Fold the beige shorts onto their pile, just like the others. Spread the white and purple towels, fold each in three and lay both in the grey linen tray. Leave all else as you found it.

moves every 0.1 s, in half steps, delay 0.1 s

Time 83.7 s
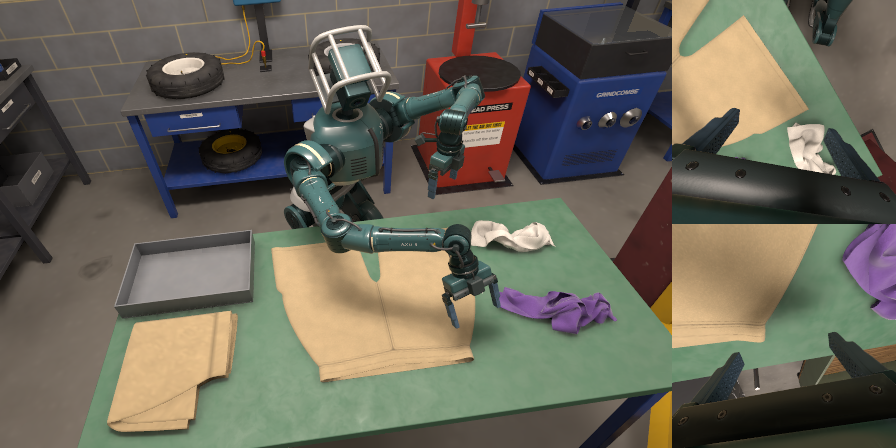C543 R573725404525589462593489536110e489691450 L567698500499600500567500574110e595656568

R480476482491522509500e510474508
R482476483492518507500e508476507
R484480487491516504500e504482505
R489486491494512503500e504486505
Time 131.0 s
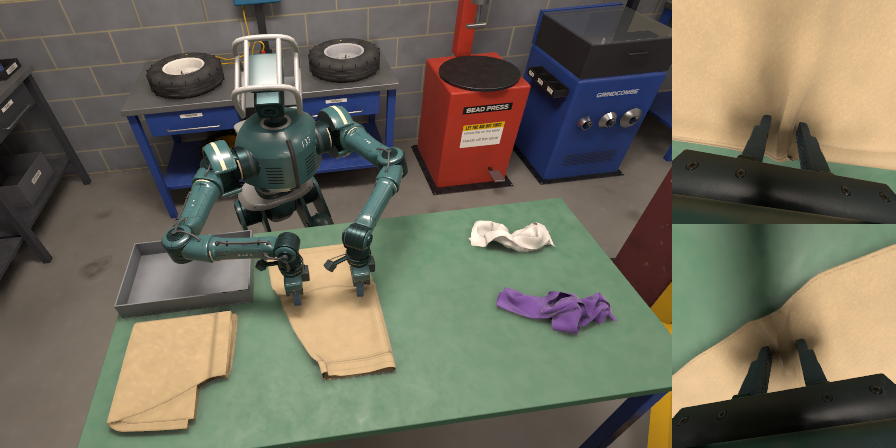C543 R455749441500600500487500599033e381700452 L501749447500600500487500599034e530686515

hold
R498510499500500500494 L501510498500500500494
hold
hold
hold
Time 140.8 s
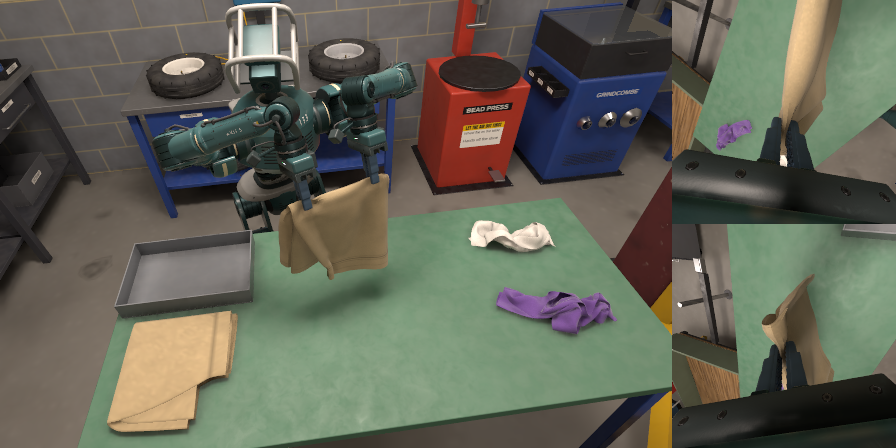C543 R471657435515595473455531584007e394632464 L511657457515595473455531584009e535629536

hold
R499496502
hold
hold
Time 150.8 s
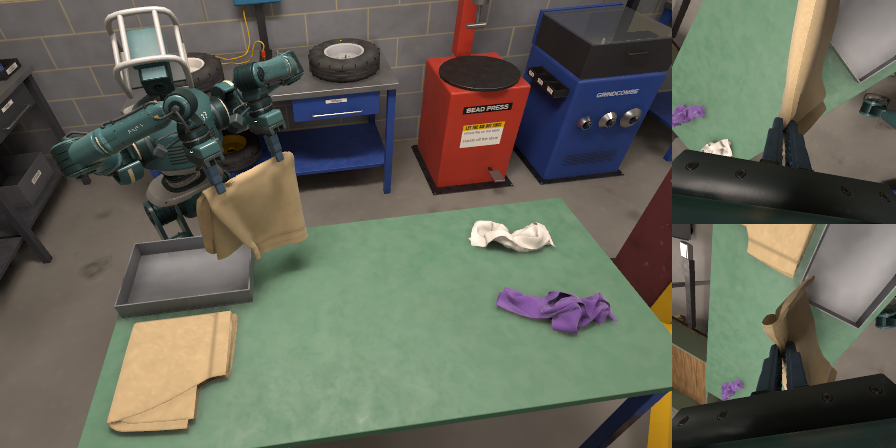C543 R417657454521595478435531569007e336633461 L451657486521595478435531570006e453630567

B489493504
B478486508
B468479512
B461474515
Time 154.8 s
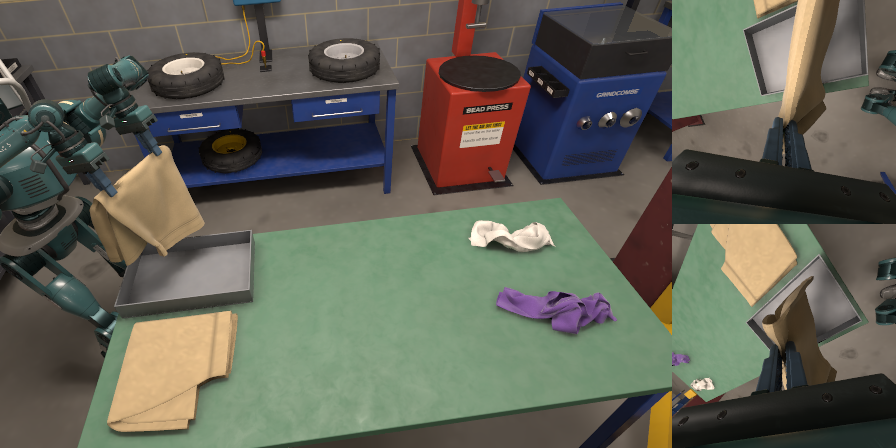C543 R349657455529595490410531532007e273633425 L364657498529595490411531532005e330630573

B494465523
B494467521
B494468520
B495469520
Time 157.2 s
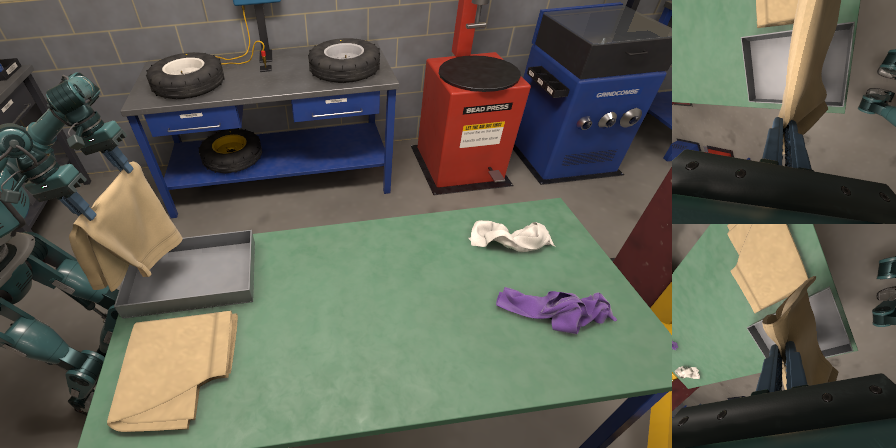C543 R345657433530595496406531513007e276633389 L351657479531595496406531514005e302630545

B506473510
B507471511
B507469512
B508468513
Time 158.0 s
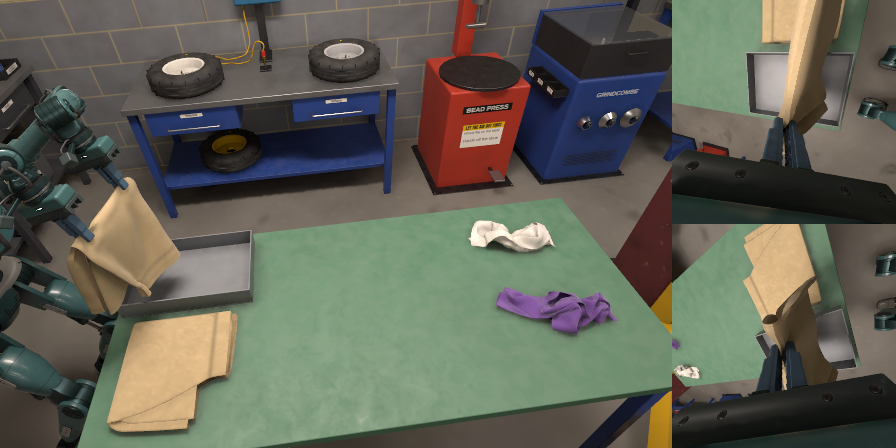C543 R352657415531595498405531506007e286633367 L354657461531595498405531507005e300630524

B509462515
B509461516
B510461516
B510461516
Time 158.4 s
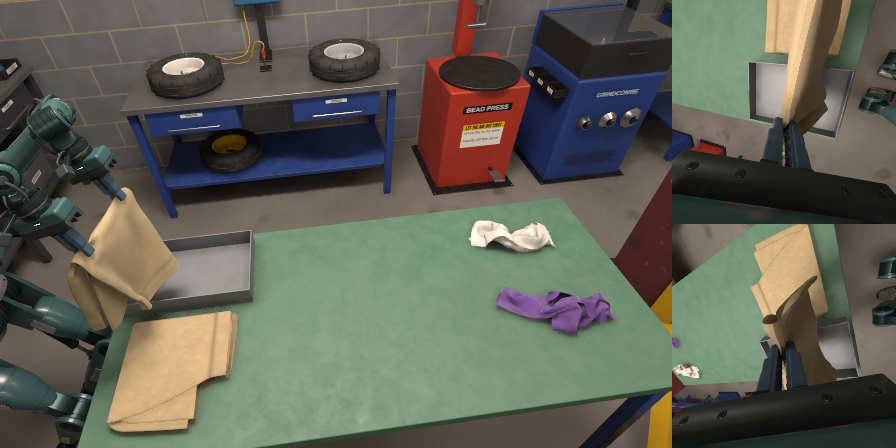C543 R356657404531595499405531502007e293633353 L357657450531595500405531502005e300630511

B509461515
B509461515
B509462515
B509463515
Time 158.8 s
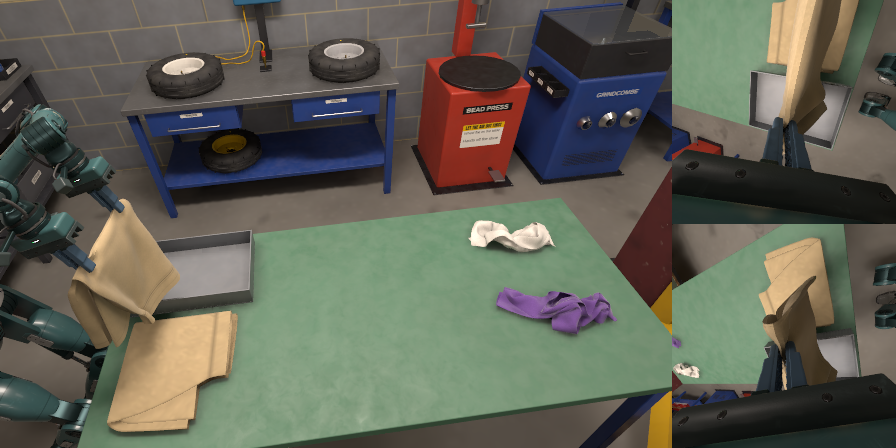C543 R361657394531595501405531498007e301633339 L360657441531595501405531498005e300630497

B509464515
B509466514
B508467513
B507468512
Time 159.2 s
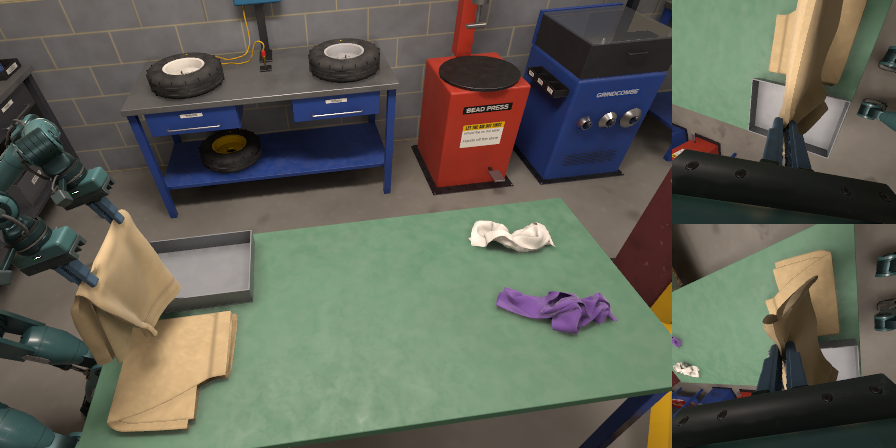C543 R367657384531595502405531493007e309633326 L364657430531595502405531494005e301630484

B507470512
B507473511
B506475510
B505477509
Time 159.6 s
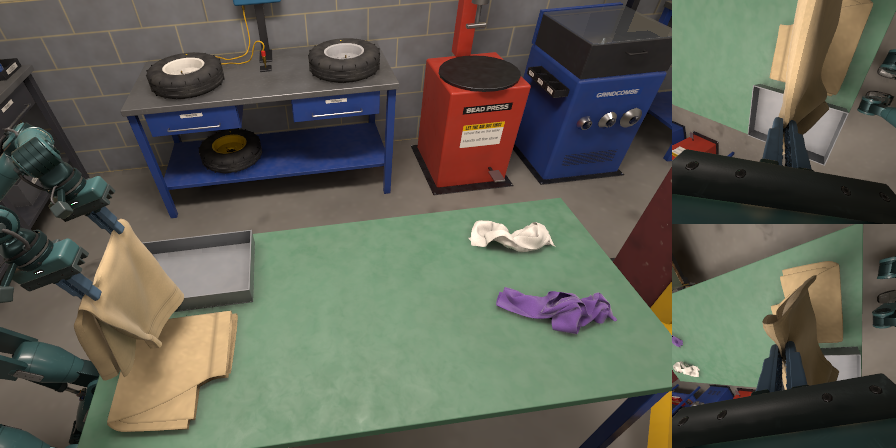C543 R372657376531595503405531490007e316633316 L367657422531595504405531490005e302630474

B505479508
B504482507
B504485507
B503488505
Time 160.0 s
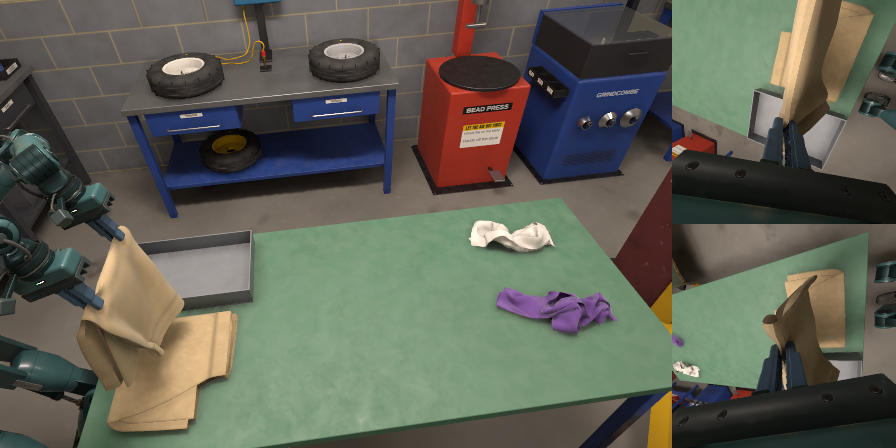C543 R375657370530595504406531488007e321633309 L369658416530595504406531488005e303630466

B502491504
B501493503
hold
hold
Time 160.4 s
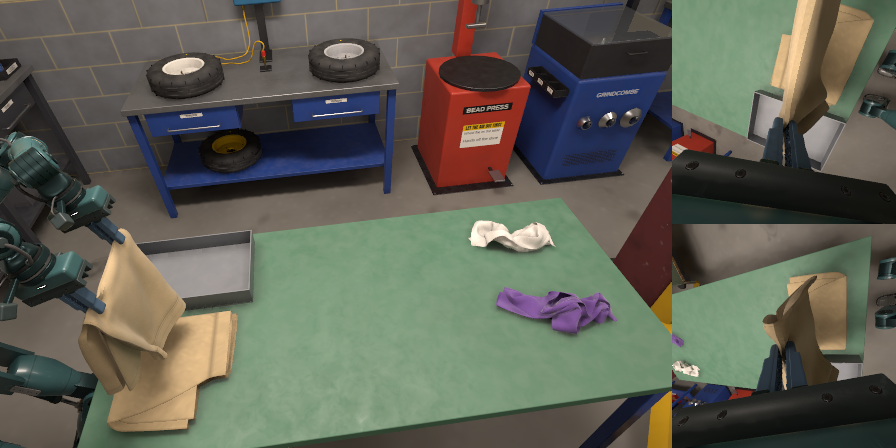C543 R377657369530595504406531486007e324633306 L370657414530595505406531487005e304630463

hold
hold
hold
hold
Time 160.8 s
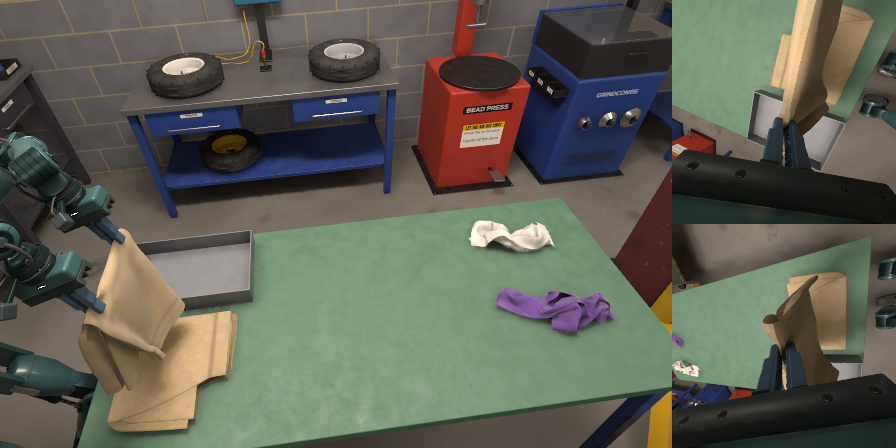C543 R377657369531595504406531486007e324633306 L370657414530595505406531487005e304630463

hold
hold
hold
hold
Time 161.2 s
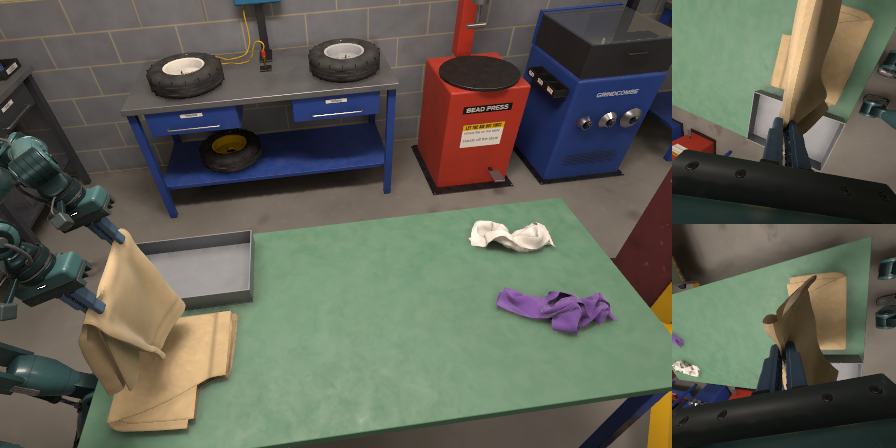C543 R377657369531595504406531486007e324633306 L370657414530595505406531487005e304630463

hold
hold
hold
hold
hold
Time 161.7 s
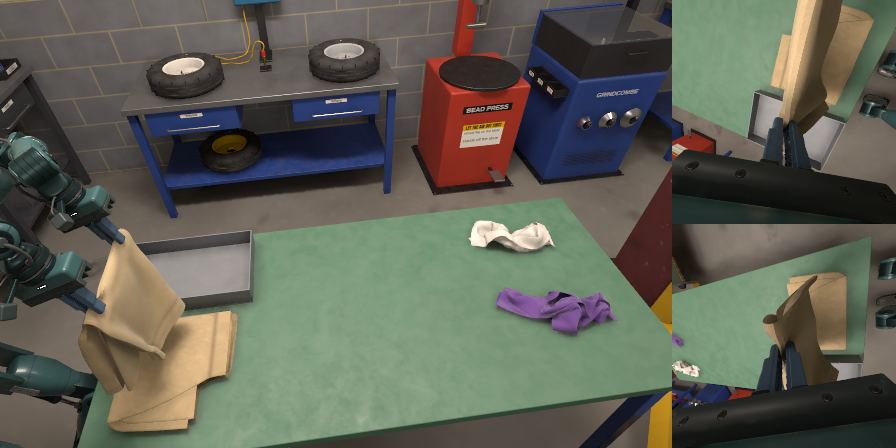C543 R377657369531595504406531486007e324633306 L370657414530595505406531487005e304630463

hold
hold
R512500500499500497500 L513500501501500498500
R525500500500500496500 L528500499500500496500
R535502499501500494500 L538500498501500494500
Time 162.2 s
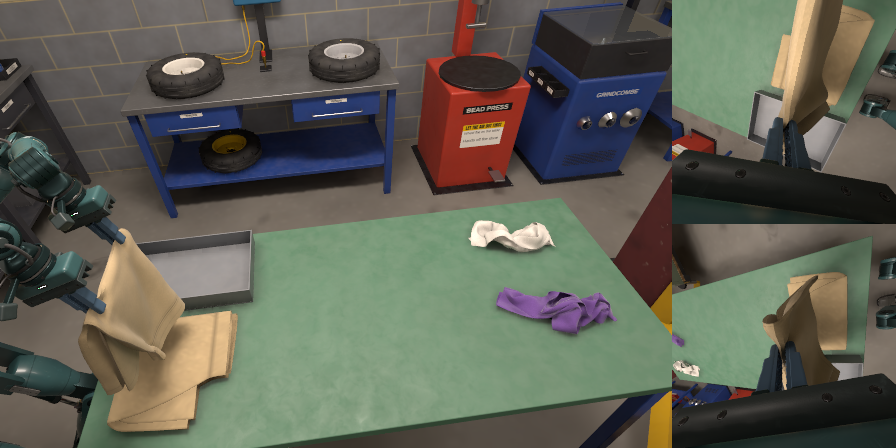C543 R377657369531595504406532487007e324633306 L371657414531595505406531487005e304630462

R539500499502500492500 L542500498502500492500
R541502500500500491500 L544502499501500489500
R545504502500502491500 L548502499501502489500
R549504502501502489500 L552504501501502489500
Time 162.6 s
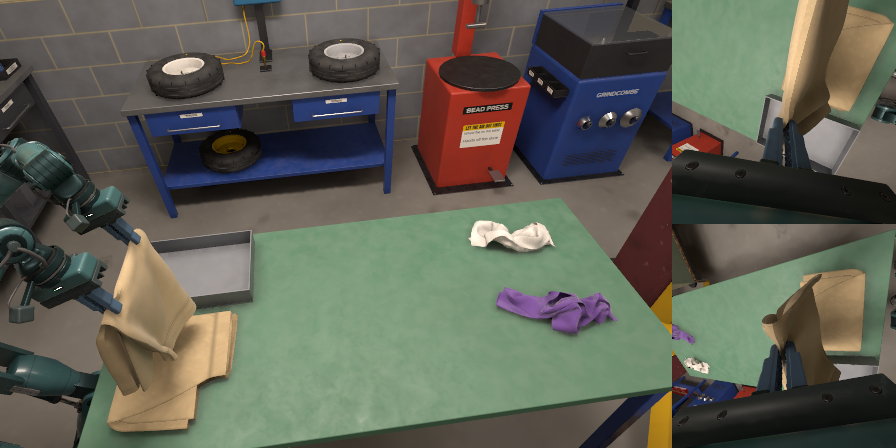C543 R386658368536593505408536487007e325634309 L380658414536593506408536488005e307631458

R550506500501500489500 L555506500501502489500
R552508501501500489500 L555508500501500487500
R553508504501502487500e506506515 L555508500501500487500
R553510504501502487500e506506515 L556508501502502488500
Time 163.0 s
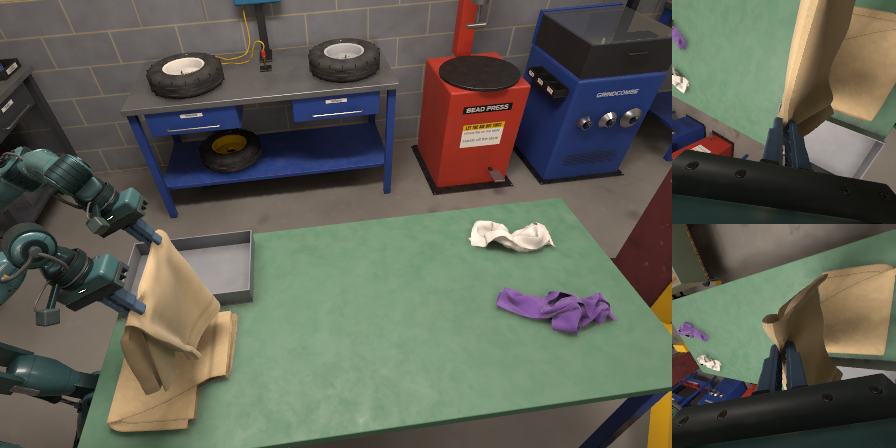C543 R397659369543590506411543488007e328637312 L391659414543590506411544489005e310634453

R552512501502500488500e509510516 L556510501502502488500
R552512501502500488500 L554512502501500487500
R552512506501502487500 L553512504501500487500
R549514506501502487500 L552514506502500488500
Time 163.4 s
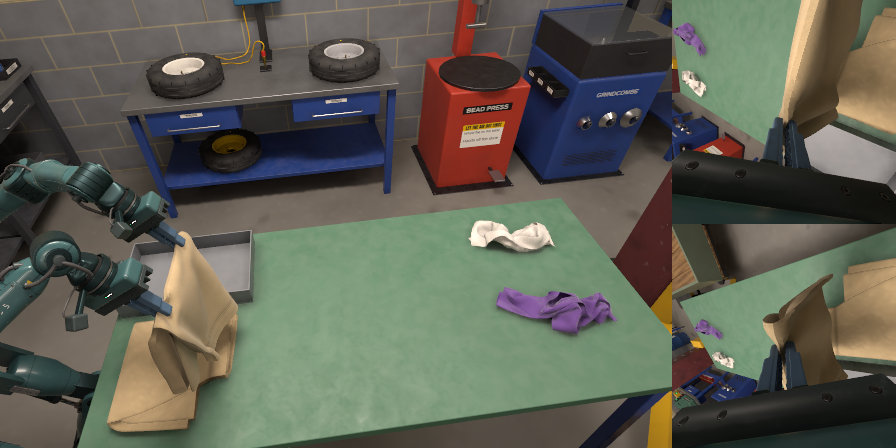C543 R409662369551586506415551490006e329639316 L404662414551586506415551490005e313638446

R547518505501500487500 L548518504501500487500
R544522504502500488500 L544520504501500487500
R541524504502500488500 L541522504502500488500
R537524504502500488500 L538524505502500488500
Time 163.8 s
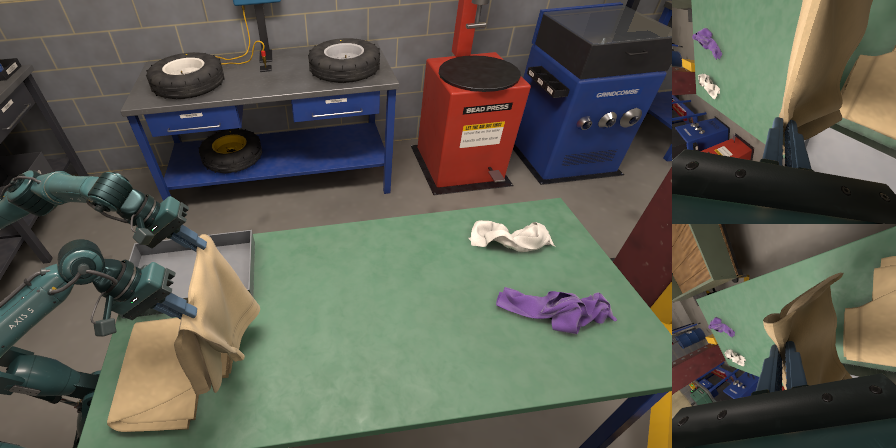C543 R419666370558581506420559491006e332643320 L414666416559581507420559491005e316643441

R534522505502500488500 L535522503502500488500
R529520505501500489500 L528520504501500489500
R523516504500500491500 L523518504500500491500
R511516501 L512516502
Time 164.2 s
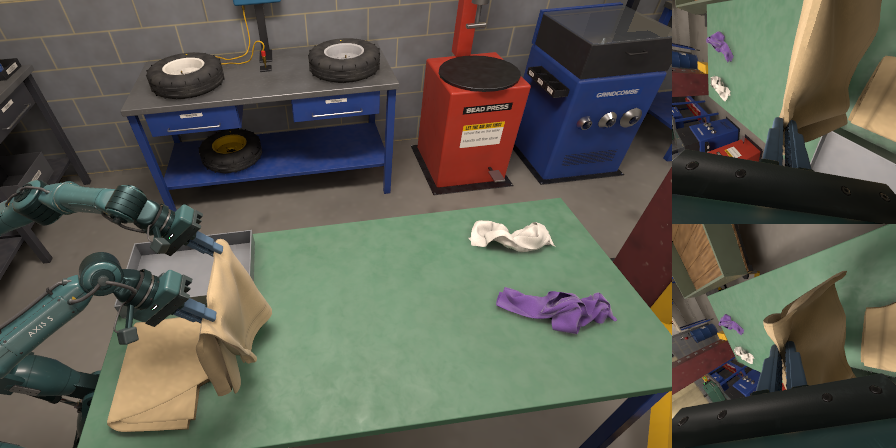C543 R427671372565576508425565491006e334647322 L422671417565576508425566492005e318648439

R500514500 L501514498
R496514498499500497500e499498486 L496514500501500498500
R494516499e498498483 L493516501
R493518501501500498500e497504480 L493518501499500497500
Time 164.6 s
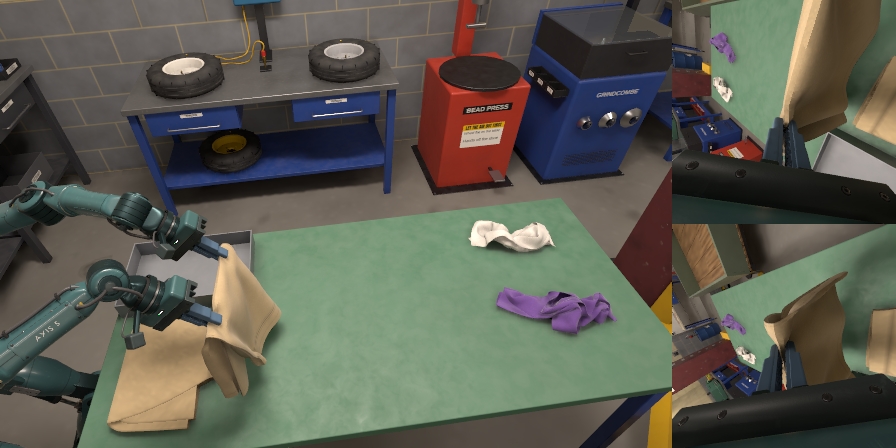C543 R428675372567574507426567491006e334648321 L423675417567574508427567492005e319649441

R491520500501500498500e499504481 L492520498
R491520500501500498500 L491520500
R489520499501500498500 L489520499
R489524499501500498500 L489522499499502497500
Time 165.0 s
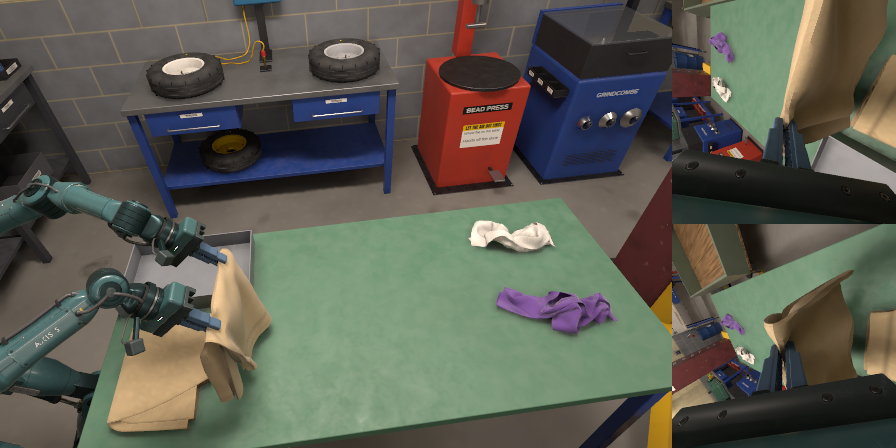C543 R426679372568573508427568492006e334649317 L422679417568573508427568492005e318649447

R489524499 L489524499
R488524498499500497500 L487524499501500498500
R486522497 L485524498501500498500
R485524498499500497500 L486522497499500497500
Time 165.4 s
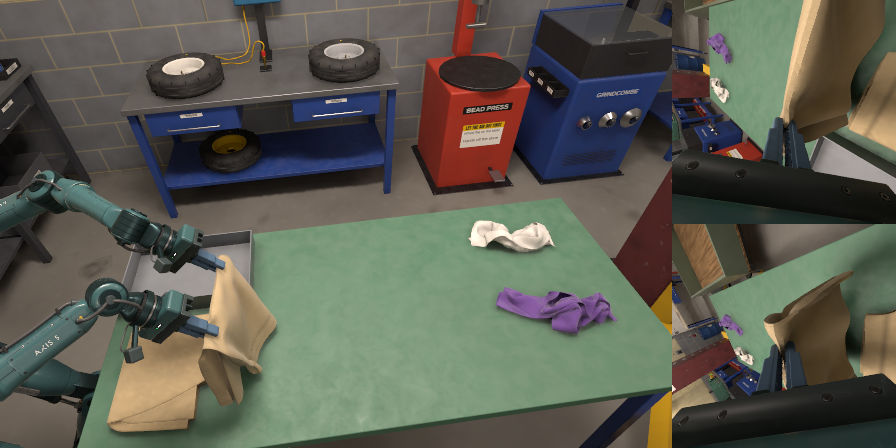C543 R424685371569572508428569492006e334651313 L419685417569572508428569492005e318649452

R485524498500500496500 L485522498499500497500
R482524499 L483524498500500496500
R480522498502500496500 L480524498
R480522498502500496500 L479524497502500496500
